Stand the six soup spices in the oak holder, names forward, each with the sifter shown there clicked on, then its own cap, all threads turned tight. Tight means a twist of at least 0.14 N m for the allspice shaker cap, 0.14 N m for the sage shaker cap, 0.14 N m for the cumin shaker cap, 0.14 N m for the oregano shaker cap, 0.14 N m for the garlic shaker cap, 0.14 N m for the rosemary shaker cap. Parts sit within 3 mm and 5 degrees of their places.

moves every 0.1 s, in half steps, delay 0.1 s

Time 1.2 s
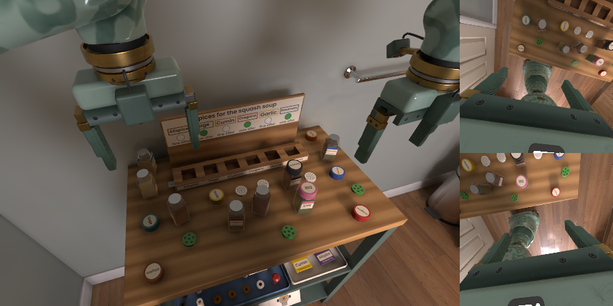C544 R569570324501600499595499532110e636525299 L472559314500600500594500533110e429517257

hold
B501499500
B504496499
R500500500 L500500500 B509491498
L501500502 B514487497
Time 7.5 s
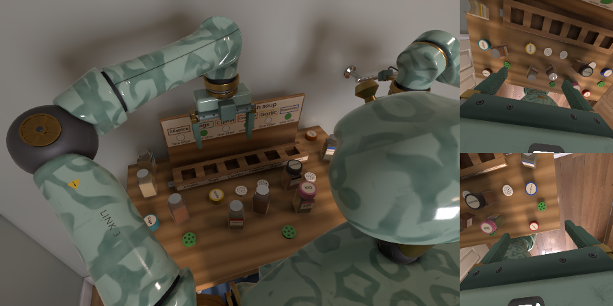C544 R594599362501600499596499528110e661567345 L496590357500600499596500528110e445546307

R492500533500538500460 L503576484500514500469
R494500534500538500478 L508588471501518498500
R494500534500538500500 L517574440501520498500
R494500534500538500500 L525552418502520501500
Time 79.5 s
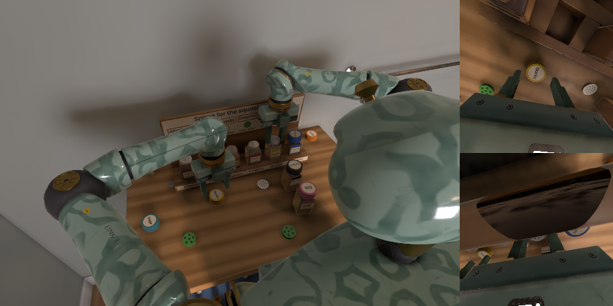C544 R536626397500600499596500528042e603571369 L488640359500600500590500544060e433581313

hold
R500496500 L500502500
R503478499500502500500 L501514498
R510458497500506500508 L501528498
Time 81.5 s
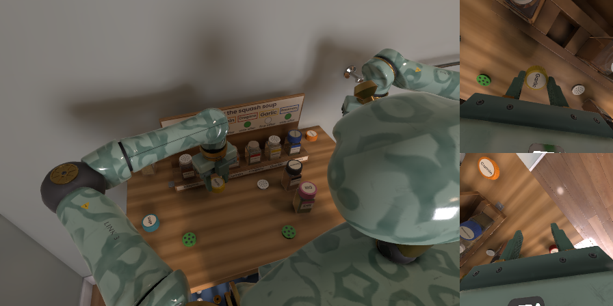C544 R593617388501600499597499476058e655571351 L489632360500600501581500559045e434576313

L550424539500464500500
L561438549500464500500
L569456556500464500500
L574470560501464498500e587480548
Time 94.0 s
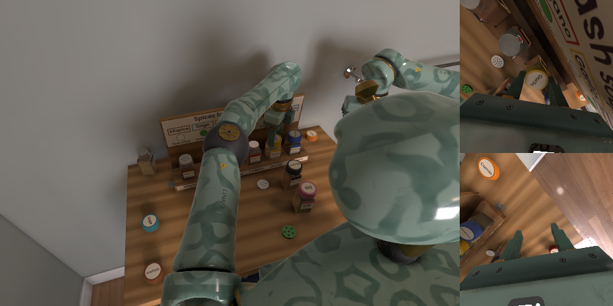C544 R594617388501600499597499476058e655571351 L535626398499600500561500579045e498575337

L501500498500614500500
L501500498500614500500
L501500498500614500500
L501500498500614500500
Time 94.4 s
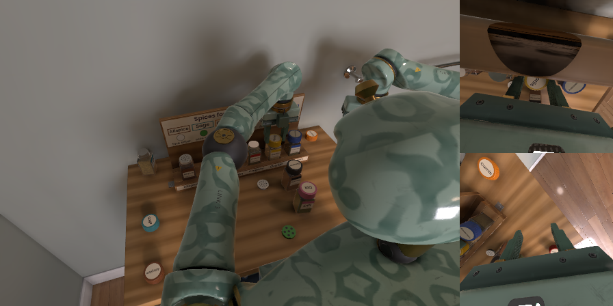C544 R594617388501600499597499476058e655571351 L535626398499600501600501509045e497579337

L501500498500612500500
L501500498498612499500e503508499
L501500498498614499500
L501500498500614500500
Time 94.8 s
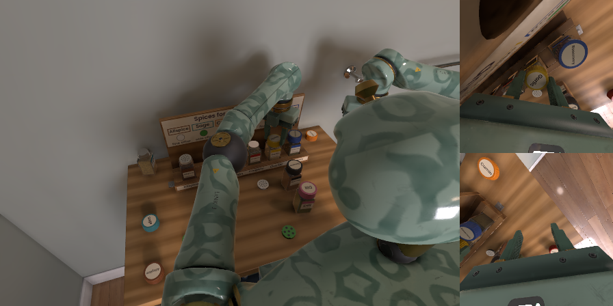C544 R594617388501600499597499476058e655571351 L535626398499600500575501434045e497581337

L501500498500614500500
L501500498500614500500
L501500498500610500500
L501500498500586500500
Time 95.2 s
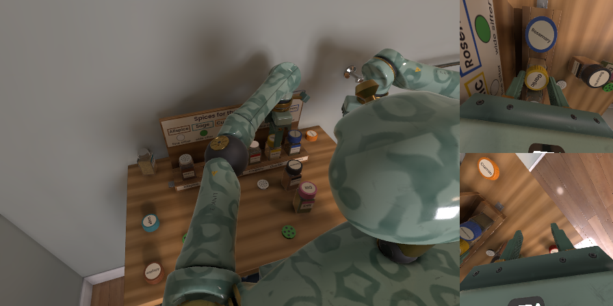C544 R594617388501600499597499476058e655571351 L535626398500600501505501400045e498584338

L501500498500556500510
L501500498500530500507
hold
hold
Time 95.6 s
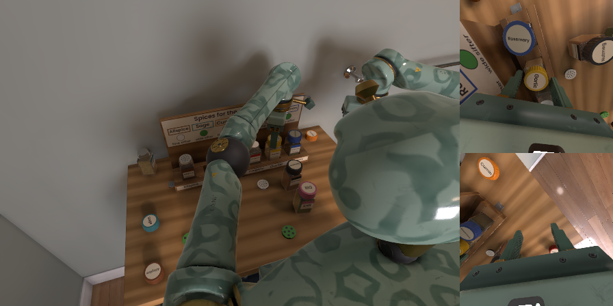C544 R594617388501600499597499476058e655571351 L535626398500600500471500404053e499585338

hold
hold
R493498519500502500503 L499480497
R485498543500504500500 L498464495500496500500
R473500571500508500500 L493464483500484500500
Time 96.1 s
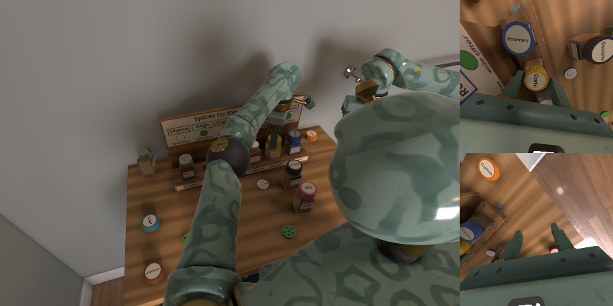C544 R593617389501600499597499475061e654570352 L535625398500600500471500404053e499585338

R466500590500510500500 L486474467500472500500e442488503
R462502601500510500500 L479486457500466500500
R463508604502510501500 L479494450500464500500
R467528599502510501500 L480498448500464500500
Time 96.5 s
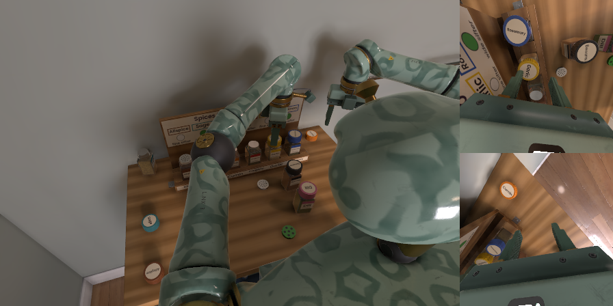C544 R587617407501600498595499469061e641569360 L533619393500600501487501401053e489582338

R471552587502510501500 L480500448498462499500
R477576564502510501500 L479504450498462499500
R483590541503510499500 L481510451498462499500
R493580521 L484520454497464501500
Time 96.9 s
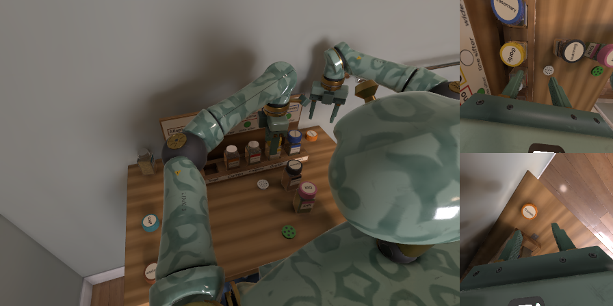C544 R580627424500600497593499463061e625574368 L529620383500600502513502401053e475580336

R498558506502504501500 L485530459497464501500
R500530500 L487538466498464499500
L490542473500464500500
R500500500502500501500 L492546480500464500500
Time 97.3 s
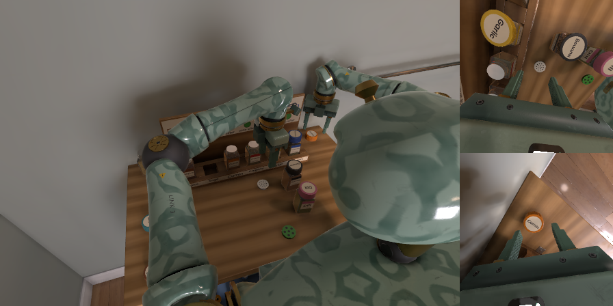C544 R579640427500600498591499459061e622581369 L526626375499600501538501408053e467580334

L495548485500464500500
R501498498 L497550490500464500500e490528499
L498550493500464500500
L499544497500472500500
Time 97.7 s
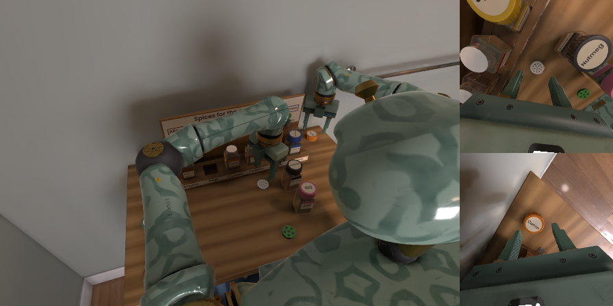C544 R579640427500600499591500459061e623581369 L524636371499600501561502421053e464584334

L499536497500482500500
L501522498
hold
hold
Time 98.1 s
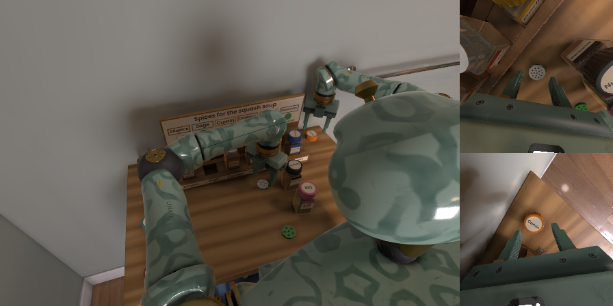C544 R579640427500600499591500459061e623581369 L524644371499600501572501431053e463589334

hold
L501512498501500498500
L503524499
L503528499501500498500
L501522498
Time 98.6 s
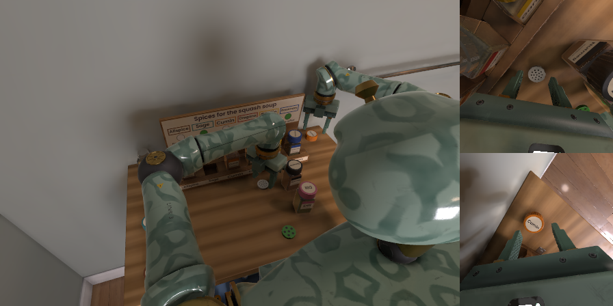C544 R579640427500600499591500459061e623581369 L524646371500600501572501431053e463591333

L499516497
L500512500
hold
L501500498
